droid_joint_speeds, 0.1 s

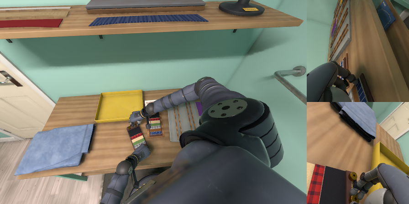R joints 43 51 -91 87 53 -13 2, 473 -217 46, 8 1 -100, 66 75 6, 8, tips 14 36 124, 24 58 125, 6 59 126, -10 43 55, -22 42 51. L joints 2 6 -58 84 26 -34 -71, 309 -141 18, 48 -17 -86, 27 96 -4, 43, tips 10 -7 127, 13 -87 128, 7 -45 63, -10 -43 56, -22 -42 51. Torso joints 871. Base. Head -42 52. Camera 104 -50 796, 46 -41 -79, -67 -74 0

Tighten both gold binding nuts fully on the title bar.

[1.00, -0.18, -1.47, -0.11, 1.32, 0.63, -0.83, 1.00, 0.000, 0.000, 0.000, 0.000, 0.000, 0.000, 0.000, 0.000, 0.000, 0.000, 0.000, 0.000, 0.000, 0.000, 0.000, -0.01, 0.01, 0.00, 0.01, 0.00, 0.00, 0.00, 0.70, 0.000, 0.000, 0.000, 0.000, 0.000, 0.000, 0.000, 0.000, 0.000, 0.000, 0.000, 0.000, 0.000, 0.000, 0.000, 0.000, 0.000, 0.000, 0.00, 0.00, 0.00]
